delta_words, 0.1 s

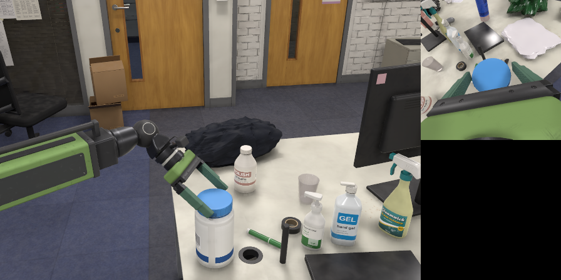R 6 631 863, 72 64 -26, -34 -1 -94, 110. Camera 837, -1 46 89, 100 1 0

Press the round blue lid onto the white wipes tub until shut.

R left 23 up 7 away 17 tipnear 1 tipright 2
